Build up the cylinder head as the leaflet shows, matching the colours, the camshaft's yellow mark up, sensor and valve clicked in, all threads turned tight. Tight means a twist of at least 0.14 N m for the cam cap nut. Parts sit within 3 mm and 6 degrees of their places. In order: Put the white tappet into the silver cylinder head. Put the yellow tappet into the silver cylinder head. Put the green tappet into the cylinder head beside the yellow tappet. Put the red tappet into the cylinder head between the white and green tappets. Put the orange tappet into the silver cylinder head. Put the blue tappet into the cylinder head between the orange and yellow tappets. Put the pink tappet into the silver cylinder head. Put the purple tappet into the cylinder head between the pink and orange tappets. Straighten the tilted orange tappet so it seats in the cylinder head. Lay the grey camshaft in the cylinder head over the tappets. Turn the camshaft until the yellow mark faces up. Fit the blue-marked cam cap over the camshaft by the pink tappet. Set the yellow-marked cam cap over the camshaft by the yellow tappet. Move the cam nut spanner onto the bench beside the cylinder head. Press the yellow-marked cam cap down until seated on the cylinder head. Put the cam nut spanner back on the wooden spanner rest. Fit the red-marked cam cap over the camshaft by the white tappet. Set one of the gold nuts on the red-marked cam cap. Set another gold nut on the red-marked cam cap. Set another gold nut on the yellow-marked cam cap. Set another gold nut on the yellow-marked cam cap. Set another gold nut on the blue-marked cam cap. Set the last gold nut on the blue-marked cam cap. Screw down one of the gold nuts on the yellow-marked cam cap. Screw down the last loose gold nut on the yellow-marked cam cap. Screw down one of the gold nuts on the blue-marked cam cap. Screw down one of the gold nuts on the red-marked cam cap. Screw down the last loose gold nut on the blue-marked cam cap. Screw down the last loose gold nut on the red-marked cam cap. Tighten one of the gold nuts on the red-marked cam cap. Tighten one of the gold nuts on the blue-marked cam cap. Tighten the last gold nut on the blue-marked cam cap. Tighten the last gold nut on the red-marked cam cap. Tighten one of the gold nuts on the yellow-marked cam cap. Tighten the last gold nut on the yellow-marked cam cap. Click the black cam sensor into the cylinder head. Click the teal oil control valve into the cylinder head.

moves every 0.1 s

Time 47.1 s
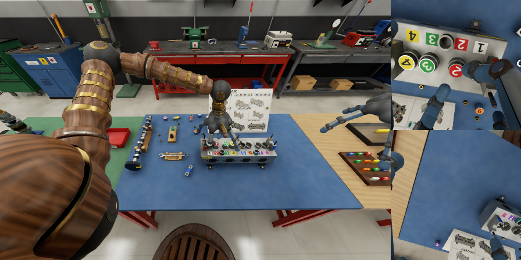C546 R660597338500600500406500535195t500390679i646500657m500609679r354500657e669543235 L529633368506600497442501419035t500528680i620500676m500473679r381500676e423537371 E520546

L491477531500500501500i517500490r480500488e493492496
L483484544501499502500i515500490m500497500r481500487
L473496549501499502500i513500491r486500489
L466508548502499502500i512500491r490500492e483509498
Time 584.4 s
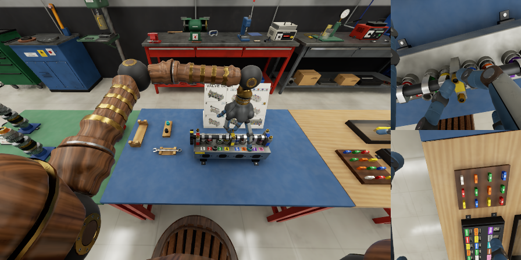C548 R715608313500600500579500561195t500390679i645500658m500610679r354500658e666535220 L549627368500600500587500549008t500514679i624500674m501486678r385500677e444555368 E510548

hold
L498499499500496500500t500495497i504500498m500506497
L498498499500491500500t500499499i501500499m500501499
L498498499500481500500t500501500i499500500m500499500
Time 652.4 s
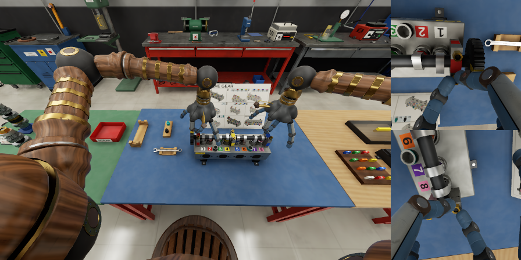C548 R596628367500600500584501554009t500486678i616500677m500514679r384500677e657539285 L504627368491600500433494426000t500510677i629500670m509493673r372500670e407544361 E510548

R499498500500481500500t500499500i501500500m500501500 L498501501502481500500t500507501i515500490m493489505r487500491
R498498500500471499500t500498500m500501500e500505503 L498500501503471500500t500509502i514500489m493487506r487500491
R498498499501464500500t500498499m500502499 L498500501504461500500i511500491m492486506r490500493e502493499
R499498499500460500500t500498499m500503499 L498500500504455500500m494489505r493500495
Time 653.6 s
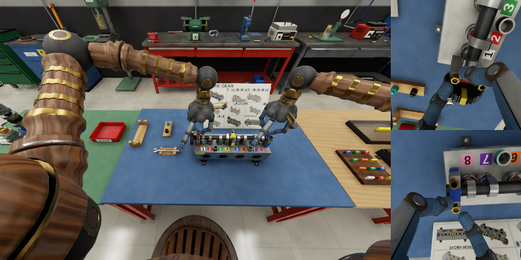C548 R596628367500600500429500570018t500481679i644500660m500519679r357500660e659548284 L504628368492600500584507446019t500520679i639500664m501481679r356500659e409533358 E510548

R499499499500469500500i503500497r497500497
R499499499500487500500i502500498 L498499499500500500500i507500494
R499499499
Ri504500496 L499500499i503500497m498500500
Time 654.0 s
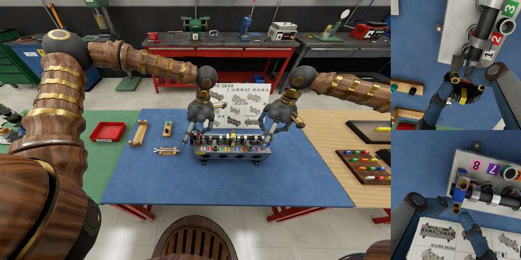C548 R596628367499600500416500554018t500481679i643500660m500519679r354500657e660550284 L504628368491600500584507447019t500520679i644500660m501481679r356500659e409533358 E510548

Ri503500497m500499500 L499500499t500499500i503500497m498501500r498500498
R498499499500498499500t500504500m500495500 L499500499501494500500t500495500m499505500
R498499499500494499500 L499499499501486500500e503496500
R499499499500494500500t500504500m500495500 L499499499501487500500t500495500m500505500
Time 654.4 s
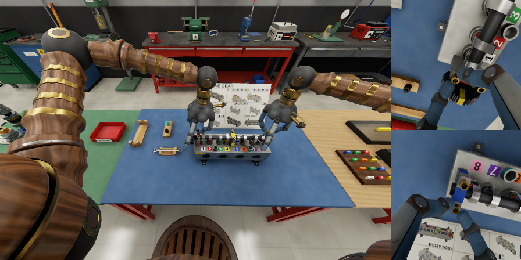C548 R596628367500600500413500550012t500484679i642500661m500516679r354500657e660550284 L504628368491600500590508458012t500516679i642500661m501484679r357500660e410532358 E510548

R499499499t500501500m500495500 L499499499501493500500t500499499m500501499
R499499499500504500500m500499499 Lt500496498i503500497m499505497r498500498
R499499499500511500500t500503498i502500498m500494496r502500502 Lt500494496i499500500m499510494r501500501
R499499499500524500500t500507496i499500501m500490493r505500505e498496502 L499500499499505500500t500492495i495500504m499513493r506500505
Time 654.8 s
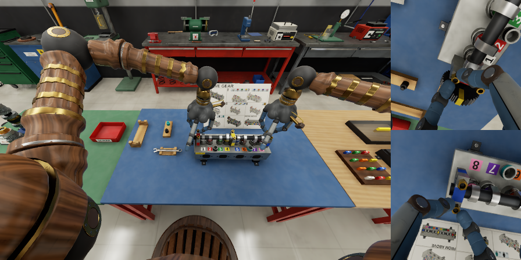C548 R596628367500600499420500559010t500485679i642500661m500514679r355500658e660550284 L504628368491600500591508461010t500515679i639500664m500485679r358500661e410532358 E510548

R499499499501538500500t500508495i495500504m500488493r508500506 L499499499499510500500t500493496i493500505m499511494r508500507
R499499499501545500500i492500506r508500506e497494503 L499499499499519499500t500495497i495500504m499509495r509500507
R499499499500547500500t500507496i492500506r508500506 L499499498497532500500t500494497i497500502m499510494r507500505
R499498499500548500500i492500506m499489494r508500505e496491504 L499499498496540500500t500493497i499500500m500512494r505500503e499511503
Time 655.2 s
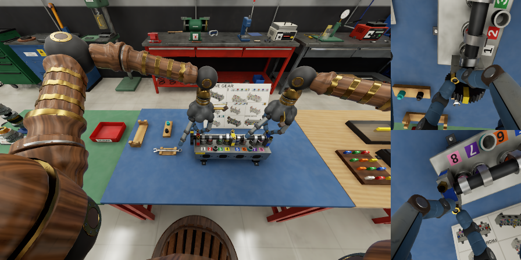C548 R596628367500600500475500597008t500486678i634500668m500514678r364500666e659547284 L504628368491600500571506429009t500514678i630500670m500485679r369500670e409535358 E510548

R499498499500548500500i492500505r508500505 L499499499496543500500i499500501r503500502
R499498499500548500500i495500503r508500505e497492503 L499499499497544500500i496500502m500513493e499512503
R499499499500549500500r508500505 L499500499497544500500i494500503
R499498499500549500500i496500502r508500505e496491503 L499500498496544500500i496500502e500511503
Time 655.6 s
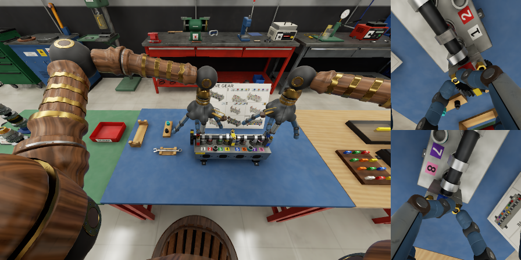C548 R596628367500600500547500588008t500486678i627500672m500514678r374500672e658543284 L504628368492600500512501401009t500514678i625500673m500485679r373500673e408539359 E510548

R499498499500547500500i495500503r509500505 L499500498496545500500i495500503
R499498499500545500500i495500503r508500504e496491503 L499499499496546500500t500494496i494500503e500512503
R499498499500530500500i496500502r506500503 L499499499496547500500
R499498499501511500500 L499500498496545500500e503511503
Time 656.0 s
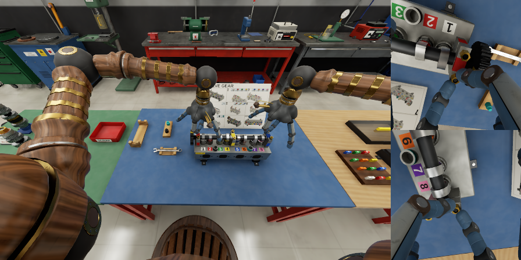C548 R596628367500600500586500551008t500486678i621500675m500514678r383500677e657538284 L504628368492600500445495417009t500514678i619500676m500485679r373500672e407544360 E510548

L500499498497530500500i497500501m501512493
R499498499500500500500i498500501 L500499498499512500500
hold
hold
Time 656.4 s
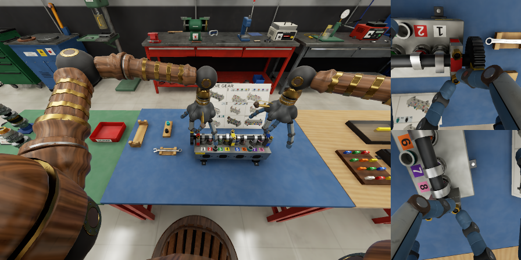C548 R596628367500600500586500551008t500486678i619500676m500514678r384500677e657539284 L504628368492600500430494429008t500514678i617500677m499486678r373500672e407545360 E510548

hold
Li499500500m502511494
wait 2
R498497499500497500500t500504498i499500500m500493496 L499499498501496500500t500496498m501507496r499500499
R498497499500491500500t500501500i499500500m500499500 L499498498501491500500t500499500m500501500r499500500
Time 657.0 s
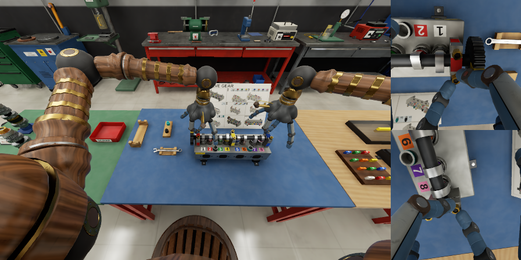C548 R596628367500600500585500553009t500486678i619500676m500514678r384500677e657539284 L504628368492600500431494427009t500514678i615500677m500486678r374500673e407545360 E510548

R499497498500481500500t500499500i501500500m500501500 L499498498501481500500t500501500m500499500r499500500
R499497498500471500500t500498500i501500500m500501500e501506502 L499498499502471500500t500502500m500499500e503493499
R499499499500462500500t500497499m500502499 L498498499503464500500t500503500m500499499
R499500499500455500500t500498500e501512504 L499499499504461500500m499498499
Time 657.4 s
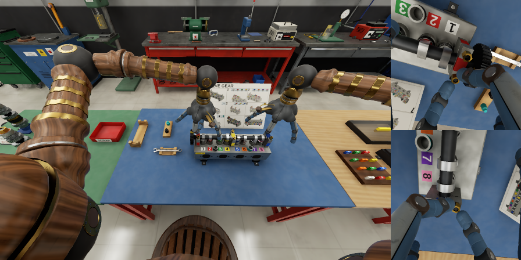C548 R596627367500600500556500583012t500484678i620500676m499516679r384500677e658541284 L504627368491600500465497406013t500516678i615500677m500483679r373500673e407542360 E510548

R499500499500454500500m500502500 L499500499504458500500
R499500500500455500500e500510503 L499499499504456500500e502490499
R499500499500466500500t500499500i509500495m501502500r490500495 L498499500504454500500
R498499499500484500500i515500491r483500491 L499500499504453499500t500501500i508500497r495500496e503490498
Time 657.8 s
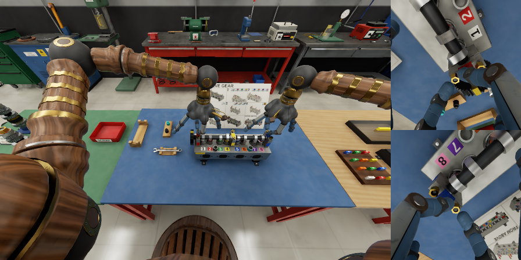C548 R596627367500600500496500600015t500483678i621500675m499517678r382500676e659545284 L504627368491600500530503405016t500517678i615500677m499482678r374500673e408538359 E510548

Rt500499501i519500487r480500488 L499501499504454499500i516500492m501499500r488500491
Rt500499501i516500488m500501501r484500489 L499500499504455500500t500502500i517500490r490500493
Ri512500491r487500490 L498500499503463500500i519500487r483500487e503493499
Ri507500494r491500492 L499499499502481500500i515500489m500500501
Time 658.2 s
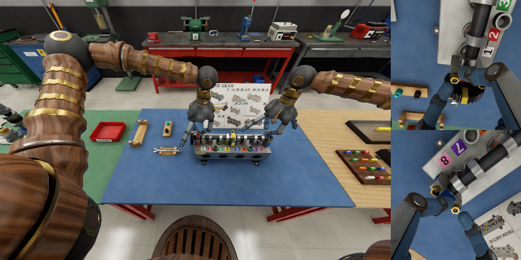C548 R596627367500600499493501600018t500481679i642500661m500519679r361500663e659545284 L504628368491600500582507443018t500519678i634500667m500481678r366500667e409533358 E510548

Ri504500497r494500495 L499499499i511500492r491500492
R499499499i502500498 Lr495500496
Lr495500496
Rt500505500m500495500 L498500499500497499500t500496501i501500499m499505500r494500494
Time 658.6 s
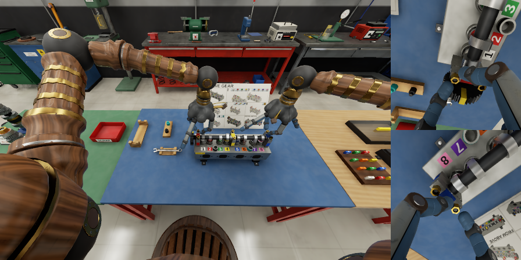C548 R596628367500600499493500600018t500481679i645500658m500519679r354500658e659545284 L504628368491600500584508447018t500519678i645500659m501481679r358500662e410533358 E510548

R499499499501501500500 L498500499501489499500i501500499
R499499499501505499500t500505500m500494500 L498499499501486500500t500495500m500506500
R499499499500510499500t500501500m500494500 L499499499501490500500t500496500m499500500
R499500499500518500500t500502499m500497499 Lt500496498i501500499m498505497r500500501
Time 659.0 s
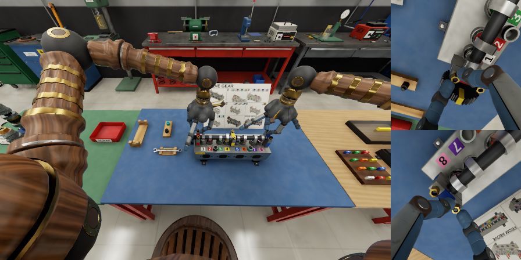C548 R596627367500600500501500600010t500485680i645500658m500515680r354500658e659545284 L504628368491600500592508461011t500516680i644500659m501485680r354500657e409532358 E510548

R499500499500527500500t500505497i498500502m499493495r502500502e498496502 Lt500494496i498500502m498510494r503500503
R499499499500532500500t500509495i493500506m499489492r507500506 L499500499500504500500t500492494i493500505m498514492r508500506
R499499499500534500500t500509495i492500506m499487492e497494503 L499499499499510500500t500494496i491500507m499509495r508500506
R499499499500536500500i492500506r508500506 L499499499498520500500t500495497i493500506m499507496r508500506e500505502
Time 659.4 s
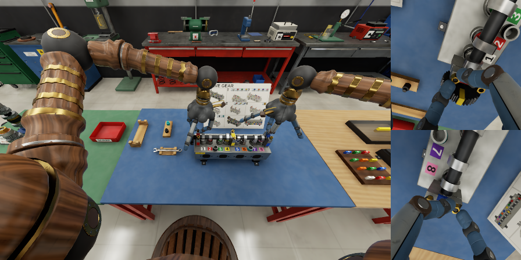C548 R596628367500600500545500589008t500486679i640500662m500514679r360500662e658542284 L504628368491600500589508455010t500515679i635500667m500486679r361500663e409533358 E510548

R499499499500541500500i492500506r508500506 L499499499497534500500i497500502m500508495r508500506
R499499499500536500500i492500505r508500506e497494503 L499499499496545500500t500494497i499500501m501510495r508500505e498513503
R499498499500519500500i492500505r508500505 L498499499496548500500t500492496i498500501m502511494r508500505
Ri492500505r508500505 L497500497496548500500t500491495i496500503m503513493r508500505e498513503
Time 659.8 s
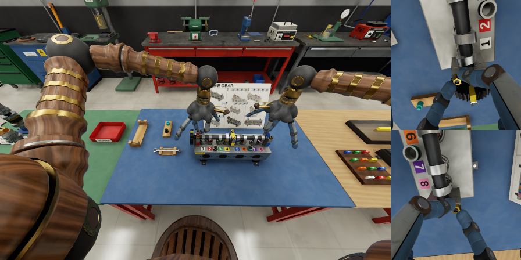C548 R596627367500600499581500558008t500486679i630500669m501514679r369500669e657539284 L505627368492600500547504412009t500514678i631500669m499485679r370500669e408537359 E510548

Ri492500505r508500505 L496500497496548500500r507500504
R499499499i492500505r508500505 L498499498496548501500i496500502m498512493r508500504e499511503
Ri491500504 L498500498496548501500i499500500m497512493r508500504
L498500499496548501500m496512493e500512503
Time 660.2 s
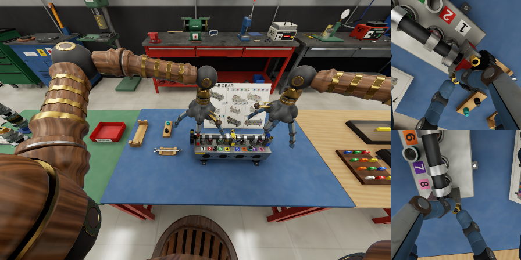C548 R596627367500600500581500559008t500486679i621500675m501514679r378500675e657539284 L504627368492600500476498403008t500513677i626500672m501486679r379500674e407542360 E510548

Ri495500502r501500500 L498500499496547500500i496500502r505500503
L498500499497537500500e501508502
L497500499498518501500i494500503m500512493
Rm498488493r503500501 L497500499500505501500i495500502m502512493
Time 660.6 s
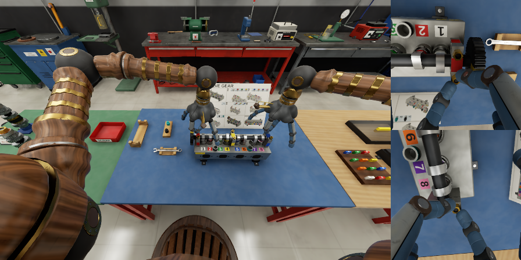C548 R596628367500600500581500559008t500486679i616500676m501514679r379500675e657539284 L504628368492600500431494428008t500513677i623500674m497485679r384500677e407545360 E510548

hold
Li495500502
R499497499500499500500t500505498m499493497 L498498499500498500500t500497499i499500501m501507497
R499493499500495500500t500501500m500499500r498500499 L498494499500496500500t500499500i502500499m500501500
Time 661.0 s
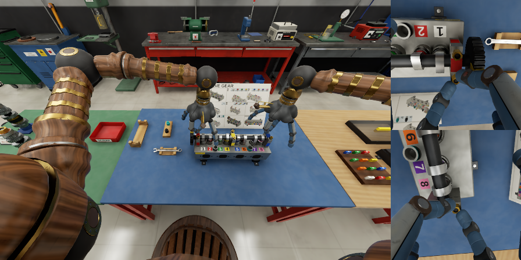C548 R596627367500600500581500559008t500486679i616500677m500514679r382500676e657539284 L504627368492600500431494428008t500513677i618500676m498485679r384500677e407544360 E510548

R499489498501488500500t500499500m500501500 L498490499501492500500t500501500i503500499m500499500
R498487497501479500500t500498500m500502500 L498488497501486500500t500503500m499498500
R499490492500471500500t500494500i510500495m500506500r491500495e502501497 L499490491502481500500t500505501i508500496m500496500r491500496
R499495484500466499500i517500491r484500491 L499495484502478500500t500504501i516500490m501496500r481500490
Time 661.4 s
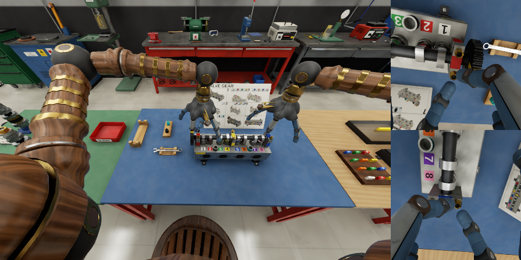C548 R596623365500600500559500580012t500484679i618500676m500515679r379500675e658539282 L504623367492600500446496416012t500515678i622500674m497483679r382500676e407541359 E510548

R499497478500465500500i517500490r484500490 L499498479502477500500t500503501i516500490m502497500r480500489e502490498
R499499477500465500500i516500490r484500489 L499499477502477500500t500502500i514500490r485500490
R499499480500465500500i513500491r488500491e506508491 L499499480502478500500t500502500i511500491r491500493
R498499488499465500500i511500492r492500493e503507497 L499499488501478500500m501500500
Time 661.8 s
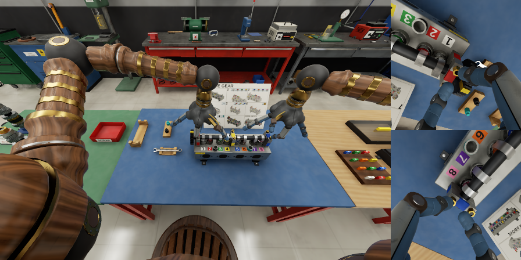C548 R596623357500600501509499600018t500481679i640500663m500519679r358500661e662542276 L504623358491600501478499402018t500519678i641500662m499481679r363500665e407537359 E510548

R498501495499465499500i506500495r496500497e501510503 L499501495501477500500r495500496
R498505499500465499500i503500497r497500497e501512504 L499506498502477499500i503500498r495500496
R499507499500466500500e500512505 L499508499502478499500r495500496
R499509498500467500500r498500498e500513505 L498509499502479500500r495500496
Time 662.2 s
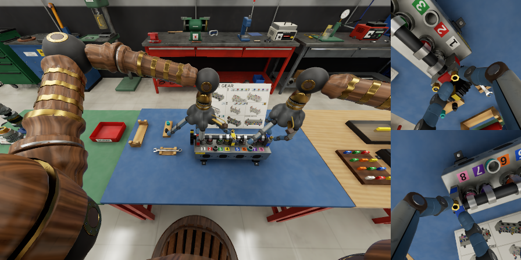C548 R596625355500600500457500590019t500481679i643500660m500519679r354500658e663546276 L504625357491600500513501401019t500519678i646500658m500481679r357500661e408535358 E510548

R499507499500474500500i504500496 L499507499501484500500
R499503499500487500500 L499503499i502500498
Lr498500498
L498499499500500500500
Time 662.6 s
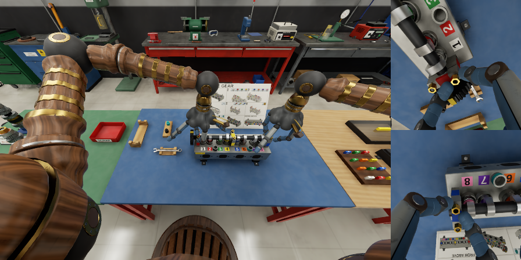C548 R596627355500600500437500577019t500481679i643500660m500519679r354500657e663549276 L504627357491600500527502404019t500519678i644500659m500481679r356500659e408535358 E510548

hold
Lr497500497
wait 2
R499500499
hold
